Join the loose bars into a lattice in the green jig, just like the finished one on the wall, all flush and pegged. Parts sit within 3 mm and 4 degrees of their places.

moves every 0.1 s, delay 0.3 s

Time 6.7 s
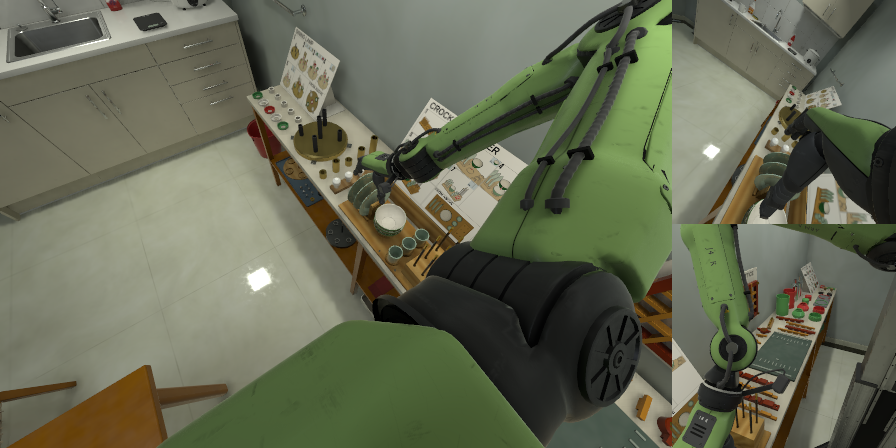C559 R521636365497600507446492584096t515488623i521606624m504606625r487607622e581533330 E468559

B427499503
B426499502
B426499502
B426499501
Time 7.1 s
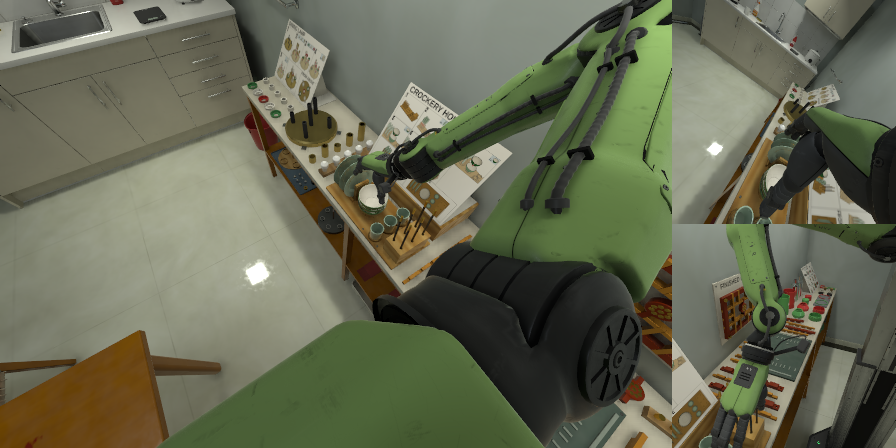C559 R522636365497600507446492584096t515488623i521606624m504606625r487607622e580533331 E468559

B427499500
B429499500
B432499499
B435500499
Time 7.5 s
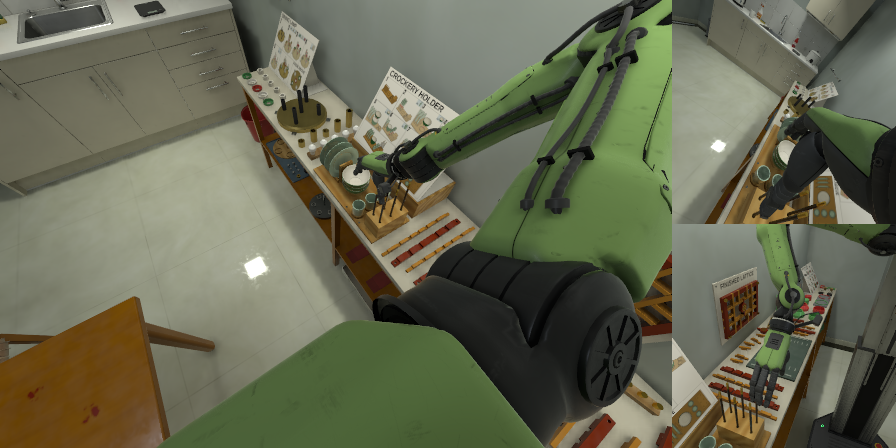C559 R521636365497600507446492584096t515488623i521606624m504606625r487607622e580533331 E468559

B439500499
B443500500
B449500501
B455500501
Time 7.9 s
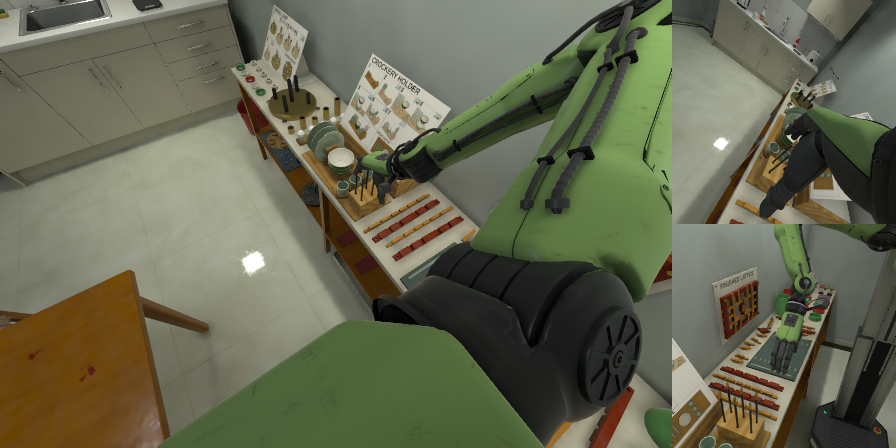C559 R521635365496600507446492584096t515488623i521606624m504606625r487607622e580533331 E468559

B462500501
B468500500
B475500500
B483500500
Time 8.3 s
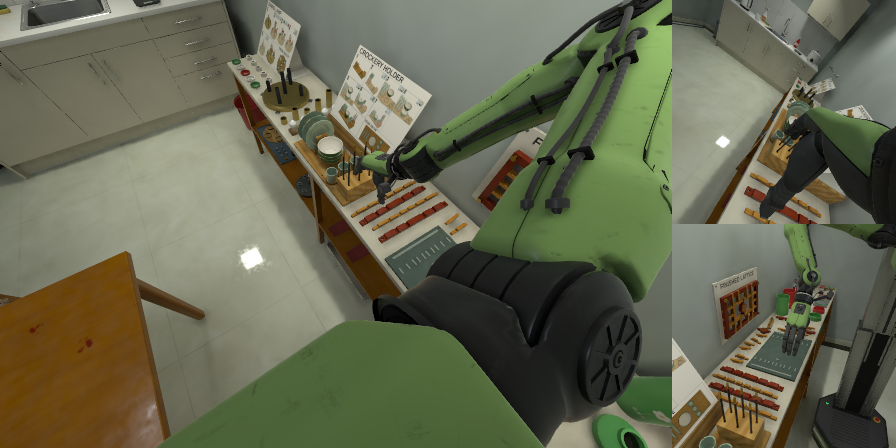C559 R521635365496600507446492584096t515488623i521606624m504606625r487607622e581533330 E468559

B491500500
hold
hold
hold
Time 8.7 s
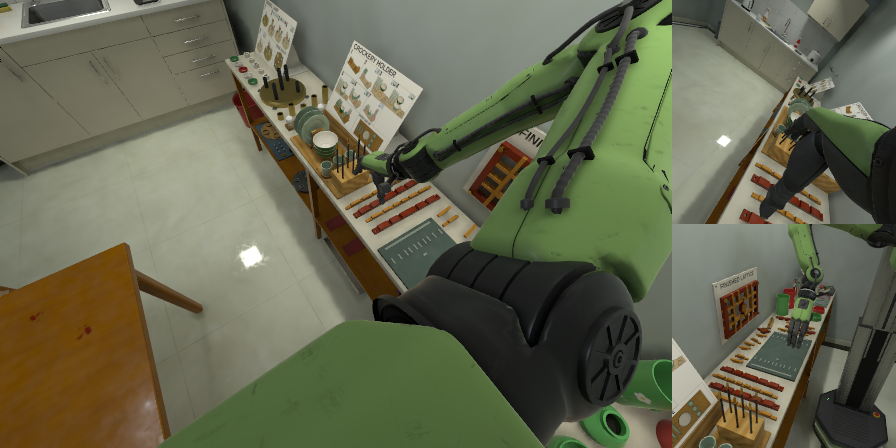C559 R521635366496600507446492584096t515488623i521606624m504606625r487607622e581533329 E468559

hold
hold
E499500
E483495
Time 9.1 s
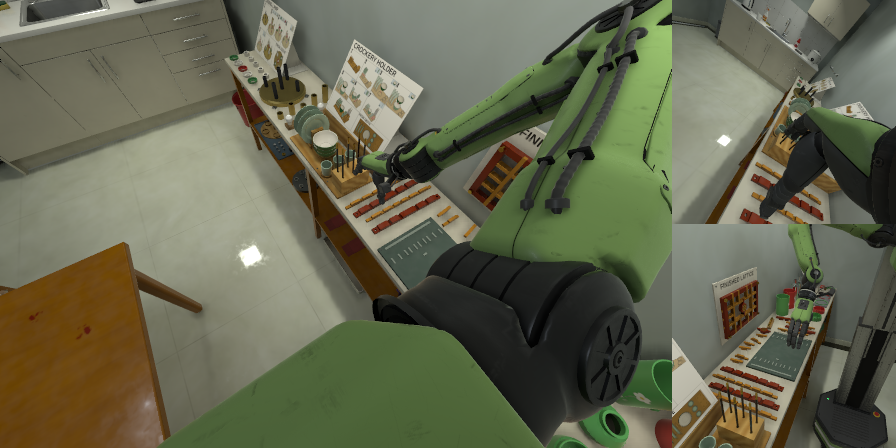C559 R521636365497600507446492584096t515488623i521606624m504606625r487607622e582533328 E468559

E455485
E422474
E398466
E394465
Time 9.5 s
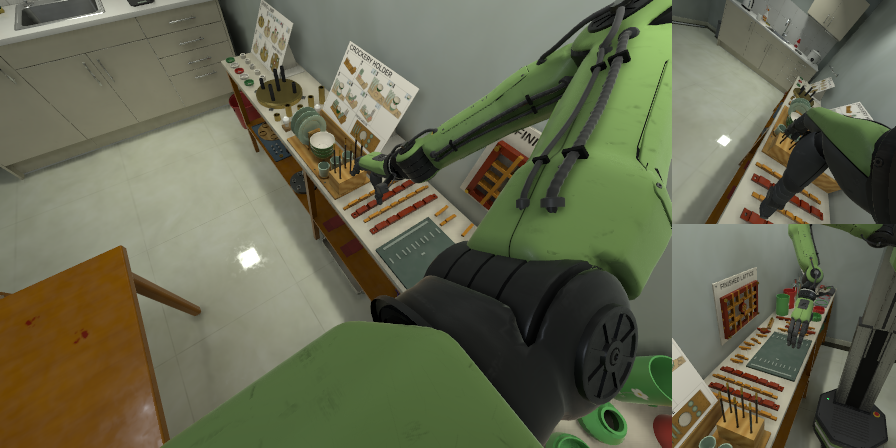C559 R517636366496600507443492582096t515488623i521606624m504606625r487607622e579533331 E466558

E411470
E444481
hold
hold
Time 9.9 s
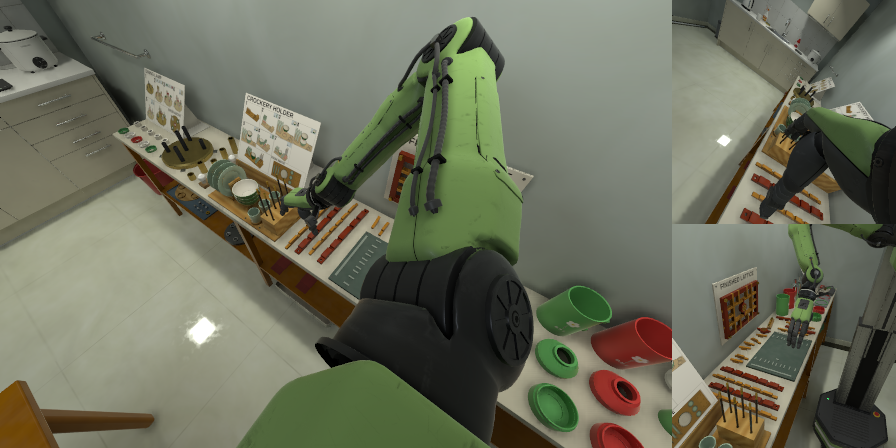C551 R465638361494600505416492554096t515488623i521606624m504606625r487607622e535535352 E443551

hold
hold
hold
hold
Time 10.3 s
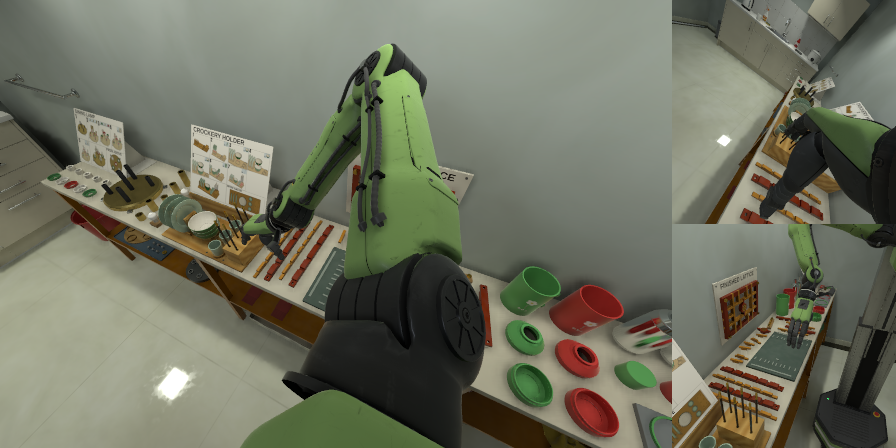C548 R447639354493600504409492541096t515488623i521606624m504606625r487607622e518536356 E435548

hold
Rr500498500
Ri501500500m501500500r500475500
Ri502500500m502500500r501445484
Ri502500500r502442458
Rr502463447
Rr501490465
Rr501499485
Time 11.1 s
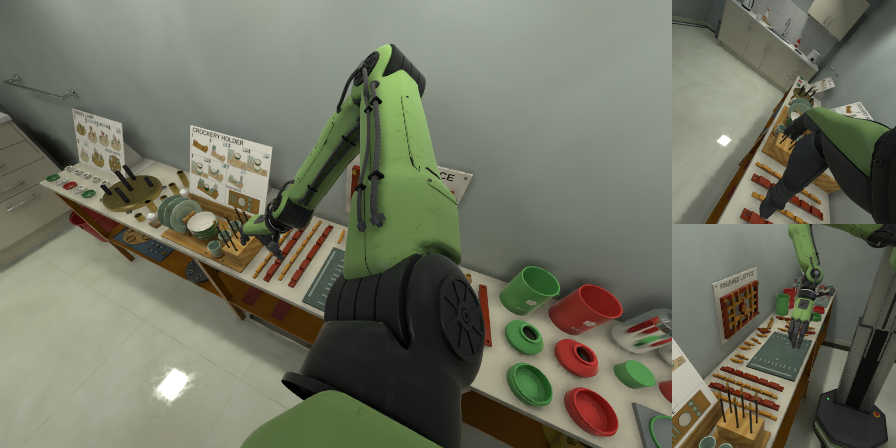C548 R447639354493600504409492541096t515488623i523605624m505606625r488563614e518536356 E435548

Rr501500495
R500501502t500505501i500492501m500495500
R501504513499500500500t500512501i500485501m500488500
R503507526497499500500t500512501i501486501m500488500
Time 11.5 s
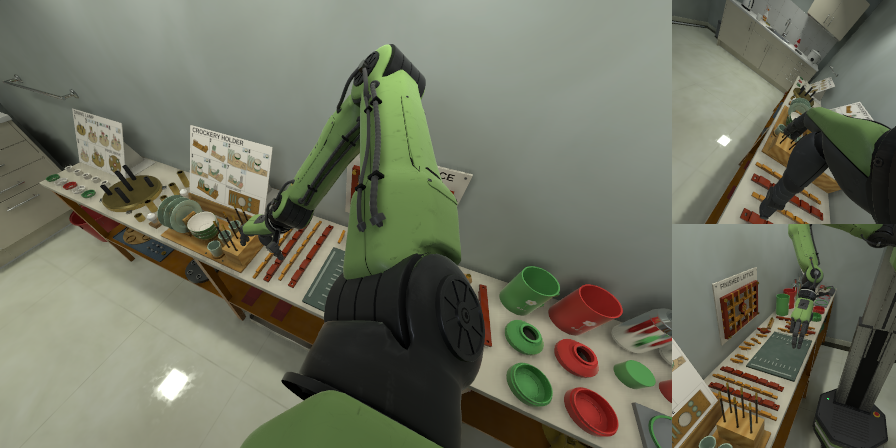C548 R447639354493600504409492541096t515488623i523606624m506606625r490541568e518536356 E435548

R507509541495499501500t500513500i501489500m500488500
R513509552493498501500t500512500i500489500m500488500
R519505556493498501500t500513500i500490500m500488500
R524501554494498500500t500512500i500489500m500488500
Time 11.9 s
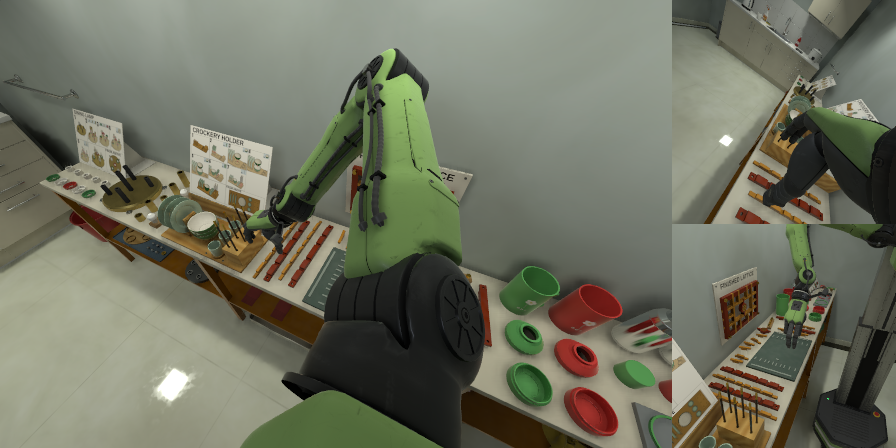C548 R448641361493600501409493540077t515500624i524590626m506594625r490540566e520538356 E435548

R527496550495498500500t500511500i500493500m500488500
R531491548495499499500t500508500i500494500m500495500
R534487545495499499500t500502500i500496500m500495500
R534485540496499499500t500502500
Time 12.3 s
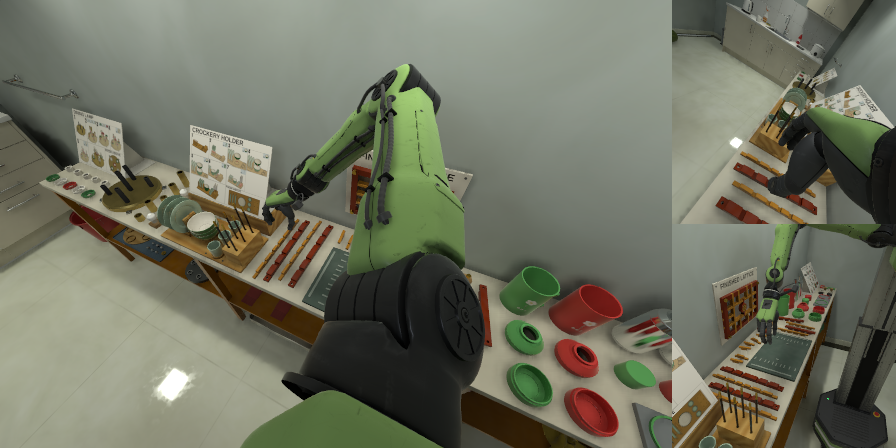C548 R456643384493599491408497538048t515515624i524577626m506579625r490540566e525542355 E435548

R527488528497500499500t500506499i499495499m500495499
R517492516t500502500i500499500m501499500
R507496507i500501500
R501498502
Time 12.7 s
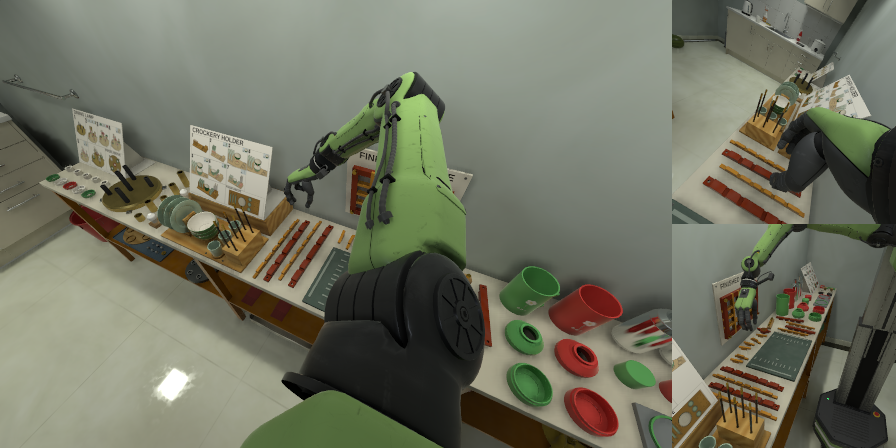C548 R470637401493599485407500537037t515520624i524572626m506572625r490540566e528545355 E435548

hold
hold
hold
R500503500
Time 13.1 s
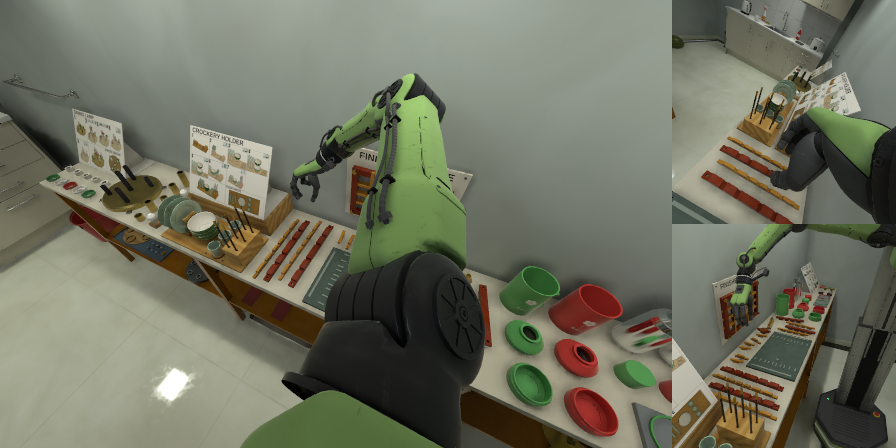C548 R473636404494598484407500537034t515522624i524572625m507572625r490540566e528546355 E435548

R500507499e499507500
R500511499e499511500
R500515500e499515500
R500521500e500520500
R499525501e500523500
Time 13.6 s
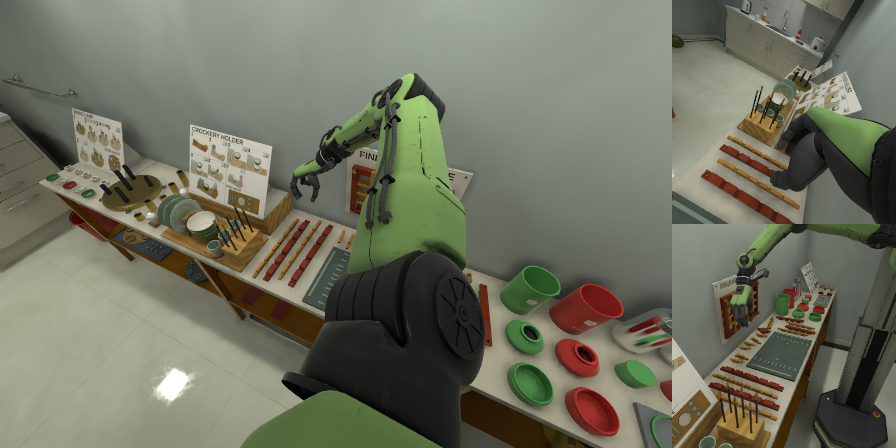C548 R473636404494598484407501537034t515522624i524572625m507572625r490540566e528546355 E435548

R499528501e500524500
R499526501e500523500
R499525500e500523500
R499525501e500523500
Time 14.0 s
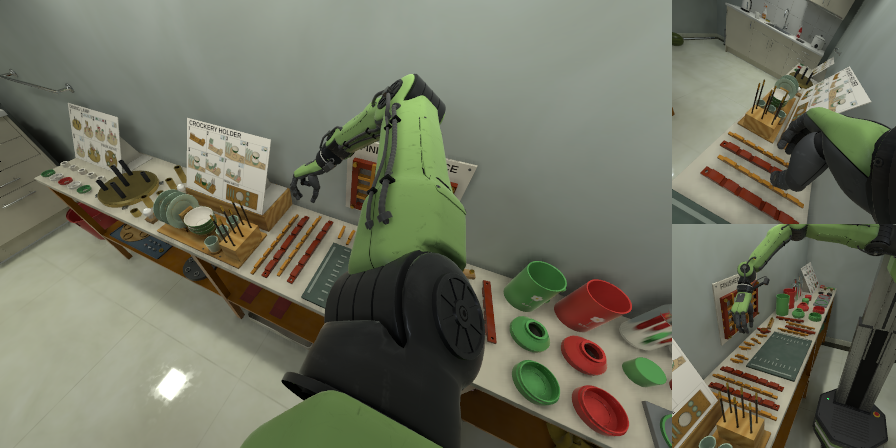C548 R473636404494599484407501538034t515522624i524572625m507572625r490540566e528546355 E435548

R499524501e500523500
R500524501e500523500
R499523501e500523500
R499524501e500522500
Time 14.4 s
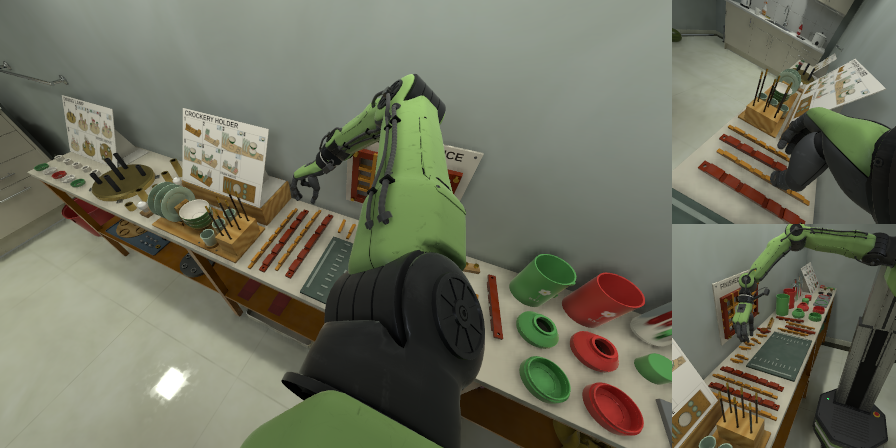C548 R473637404494599485407501538034t515522624i524572625m507572625r490540566e528546355 E435548

R499525501e500523500
R499525501e500523500
R499525501e500523500
R499524501e500523500
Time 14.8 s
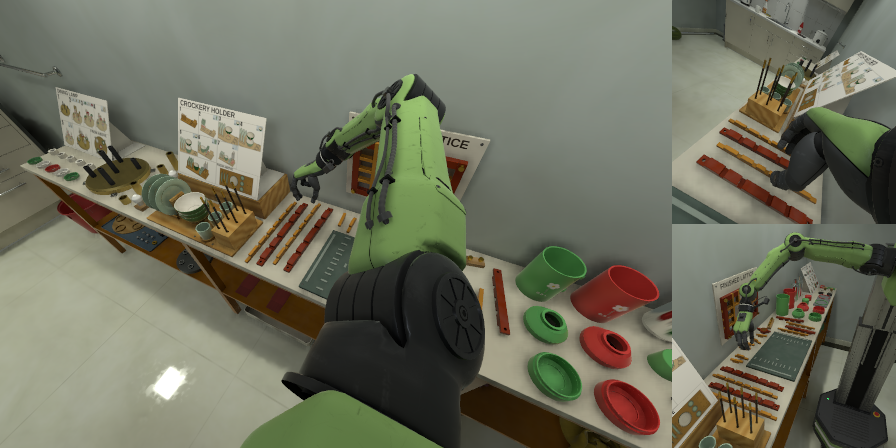C548 R473637404494599484407501538034t515522624i524572625m507572625r490540566e528546355 E435548

R499524501e500522500
R499524501e500523500
R499524501e500522500
R499524501e500523500
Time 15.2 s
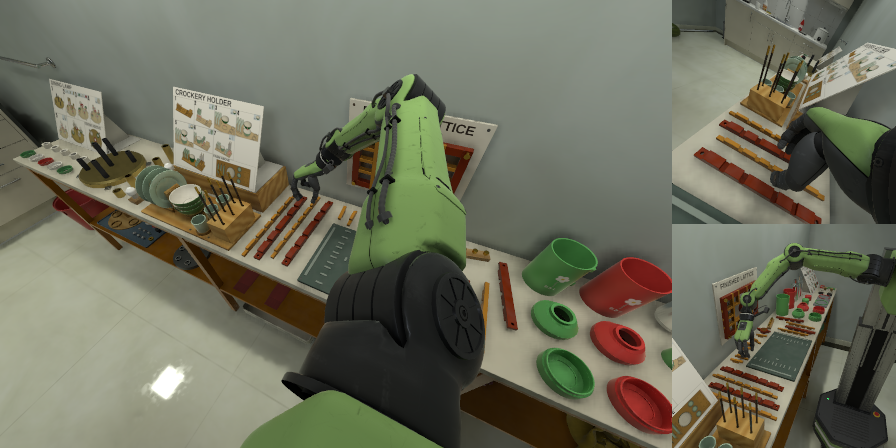C548 R473637404494599485407501538034t515522624i524572625m507572625r490540566e528546355 E435548

R499524501e500523500
R499524501e500523500
R500524501e500523500
R500524501e500523500
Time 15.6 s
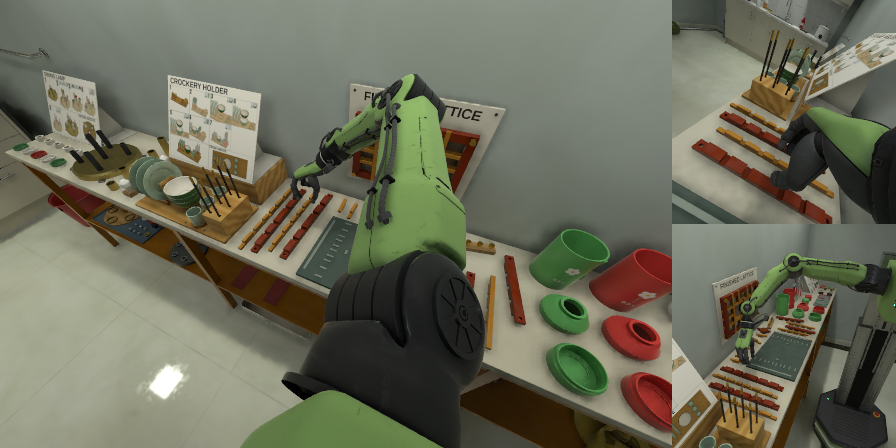C548 R473637404494599485407501538034t515522624i524572625m507572625r490540566e528546355 E435548

R499521501e499522500
R499517501e498520500
R499512501e499515500
R500507500e500508500
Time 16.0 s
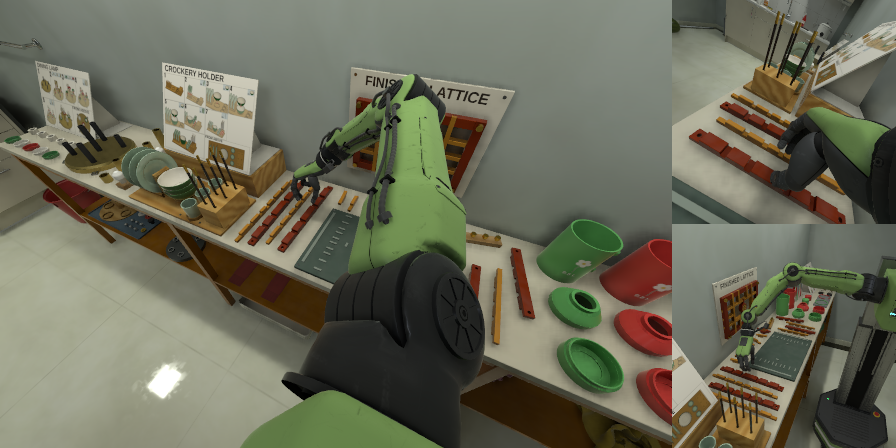C548 R473637404494599484407501538034t515522624i524572625m507572625r490540566e528546355 E435548

hold
hold
R501507499501503499500
R502514499503505499500
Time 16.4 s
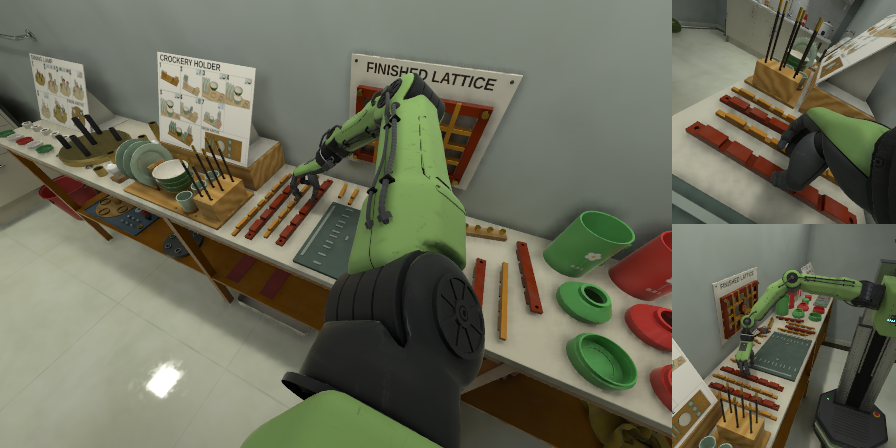C548 R473635404494598484407500537034t515522624i524572625m507572625r490540566e528545355 E435548

R501518498506505498500
R500517498508503497500
R500515498508501496500
R500512498508500496500
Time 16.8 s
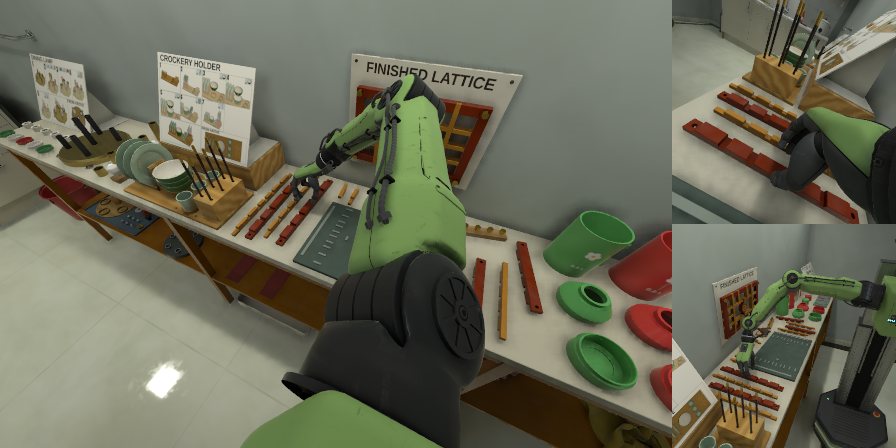C548 R473638404494599486409501541034t515522624i524572625m507572625r490540566e529546355 E435548

R499508498505500497500
R499504499503501499500
R500502500
R500501500501500500500
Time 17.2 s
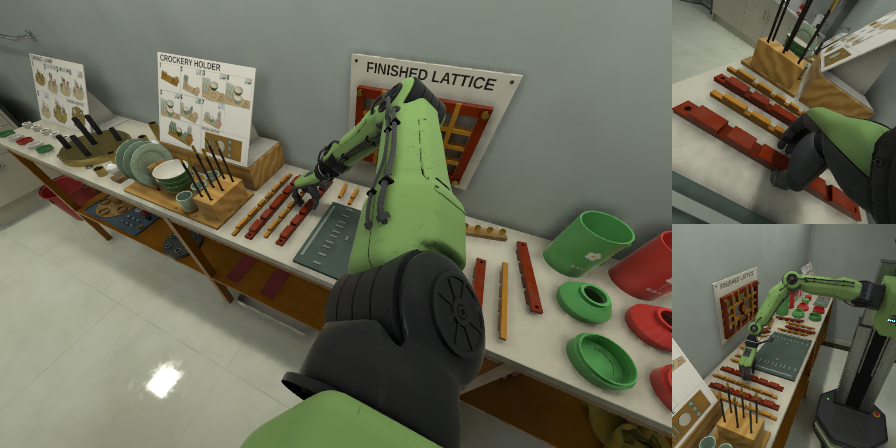C548 R474645404499600497410500543035t515522624i524572625m507572625r490540566e529547355 E435548

hold
hold
Rt500505500i500495500m500495500
hold
